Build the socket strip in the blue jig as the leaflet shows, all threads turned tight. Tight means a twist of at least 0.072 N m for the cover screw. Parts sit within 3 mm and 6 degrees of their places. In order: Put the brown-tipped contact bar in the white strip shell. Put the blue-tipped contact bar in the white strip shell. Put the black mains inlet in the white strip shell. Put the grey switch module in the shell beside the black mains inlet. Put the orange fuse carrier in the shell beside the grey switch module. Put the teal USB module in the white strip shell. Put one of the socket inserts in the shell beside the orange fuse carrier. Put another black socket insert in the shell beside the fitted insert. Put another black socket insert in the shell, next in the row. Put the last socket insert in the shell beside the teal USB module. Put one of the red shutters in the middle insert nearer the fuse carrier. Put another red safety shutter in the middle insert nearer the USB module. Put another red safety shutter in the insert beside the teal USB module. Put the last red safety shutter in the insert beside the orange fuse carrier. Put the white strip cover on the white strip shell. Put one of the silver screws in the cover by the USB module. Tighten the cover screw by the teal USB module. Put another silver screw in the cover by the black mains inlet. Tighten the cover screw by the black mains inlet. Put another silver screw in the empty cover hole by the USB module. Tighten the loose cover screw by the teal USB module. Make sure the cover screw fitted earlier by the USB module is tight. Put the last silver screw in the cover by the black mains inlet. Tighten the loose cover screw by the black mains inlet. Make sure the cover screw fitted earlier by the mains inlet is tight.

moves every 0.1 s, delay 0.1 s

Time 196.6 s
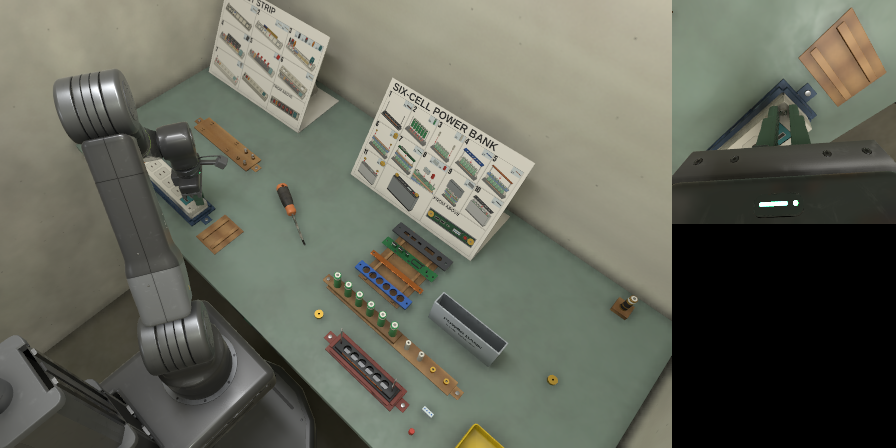C557 R412774439500600500514500401013e410639386

hold
R500500500500500500487
hold
hold
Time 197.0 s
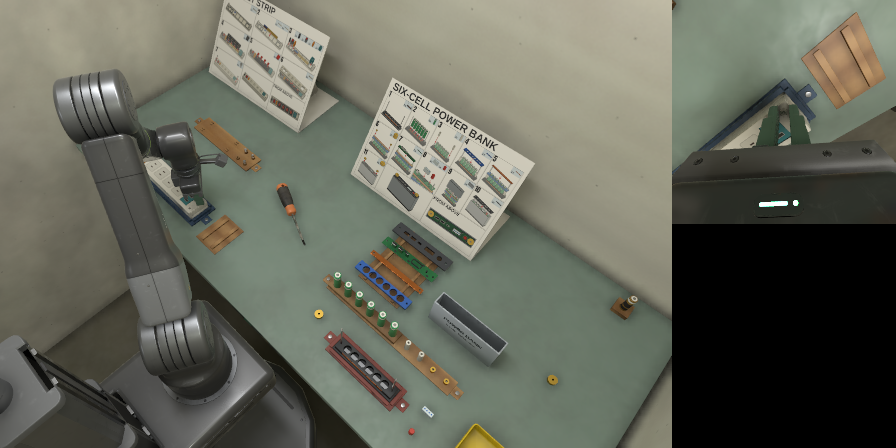C557 R412774439500600500520500402012e410639387

hold
hold
hold
R501499499500513500500
R501499499500535500500
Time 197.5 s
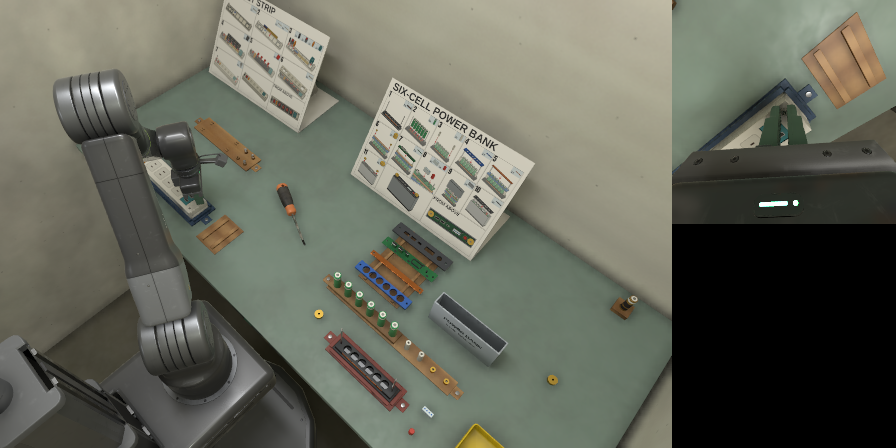C557 R412774439500600500518500402008e410639387

R501500499500551500500
R500500499501556500500
R500499499501557500500
R500499498500557500500
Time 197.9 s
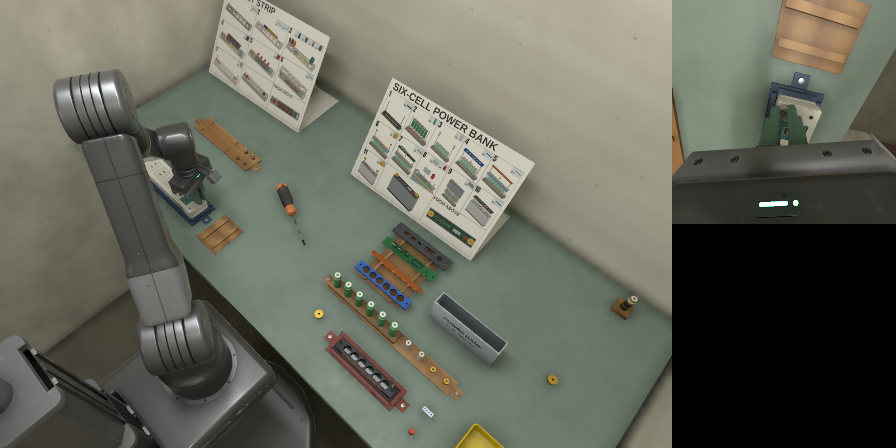C557 R412774440500600500448500415008e410639387

R500499498500545500500
R500500498500523500500
hold
hold
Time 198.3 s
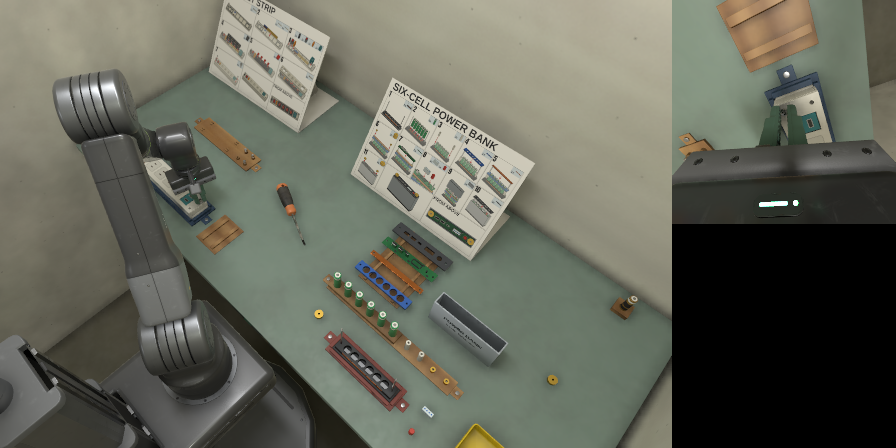C557 R412774439500600501412500452008e410639386

R500499499500499500510
R500499499500499500505
hold
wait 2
R500500499
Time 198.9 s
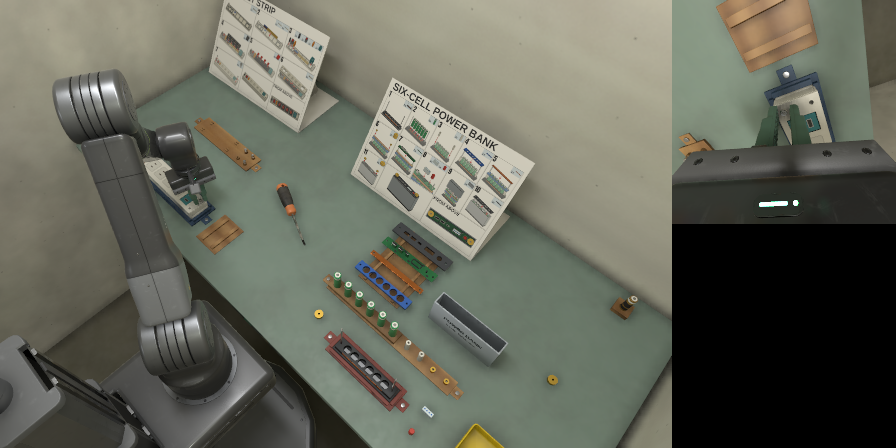C557 R412774439500600500413501451014e410639386

R500499499
R500492499
R501486500500498500505
R506485507500484500500
R510489514500469500500
